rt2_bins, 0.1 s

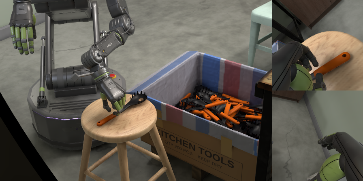R 545 -58 769, 0 -1 -100, 100 0 0, 96, tips 15 -12 123, 21 106 124, 4 106 125, -13 107 122, -28 104 102. L 585 192 465, 0 0 -100, -76 -64 0, 7, tips 18 -30 107, 18 -60 108, 6 -44 74, -10 -40 66, -21 -39 60. Camera 1905 240 1379, -85 3 -53, 8 99 -7

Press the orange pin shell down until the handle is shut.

0 128 128 128 128 128 128 0 128 128 128 128 128 128 128 128 128 128 128 128 128 128 128 128 128 128 128 128 128 250 128 126 128 129 130 128 128 128 128 128 128 128 128 128 128
